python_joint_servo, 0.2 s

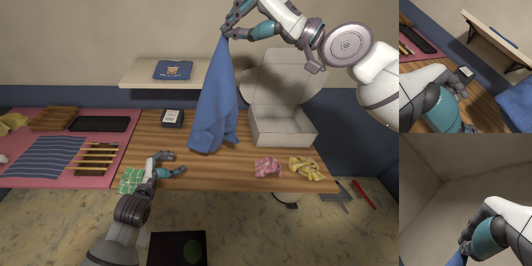R joints 77 59 -49 119 105 -10 -20, 676 -75 1389, 49 76 -43, 23 36 90, 0, tips 20 49 153, 29 61 154, 6 60 154. L joints 5 12 -11 123 4 -36 83, 617 98 919, 58 -73 -36, -78 -62 -1, 60, tips 21 -18 153, 30 -98 154, 6 -98 155. Torso joints 525. Base. Head 0 43. Camera 164 0 1505, 73 0 -68, 0 -100 0
right.servo_j([1.349, 1.033, -0.849, 2.077, 1.840, -0.175, -0.345])
right.gripper.move(0.000)
right.move_thumb(0.020, 0.049, 0.153)
right.move_index(0.029, 0.061, 0.154)
right.move_middle(0.006, 0.060, 0.154)
left.servo_j([0.082, 0.216, -0.183, 2.144, 0.073, -0.620, 1.441])
left.gripper.move(0.060)
left.move_thumb(0.021, -0.018, 0.153)
left.move_index(0.030, -0.098, 0.154)
left.move_middle(0.006, -0.098, 0.155)
torso.move(0.525)
base.move(0.000, 0.000, 0.000)
head.move(-0.001, 0.752)

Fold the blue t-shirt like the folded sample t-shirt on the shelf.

right.servo_j([1.348, 1.033, -0.848, 2.077, 1.840, -0.175, -0.346])
right.move_thumb(0.023, 0.065, 0.148)
right.move_index(0.029, 0.051, 0.150)
right.move_middle(0.006, 0.056, 0.152)
left.move_thumb(0.022, -0.018, 0.153)
head.move(-0.003, 0.752)
